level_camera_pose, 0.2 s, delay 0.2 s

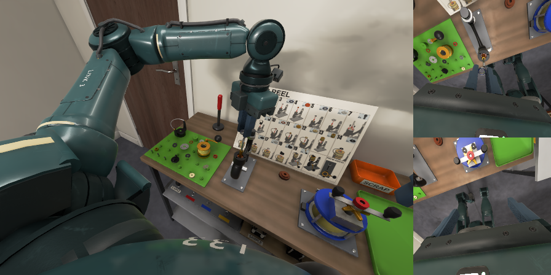R 296 166 52, 0 100 0, 80 0 -60, 110. L 105 241 319, -1 100 0, 41 0 -91, 18. Base. Head 37 40. Camera 483, 0 64 77, 100 0 0
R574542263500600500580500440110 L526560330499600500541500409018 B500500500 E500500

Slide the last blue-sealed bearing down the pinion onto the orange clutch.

R574541263 L527562329500600500541500409000 E499500
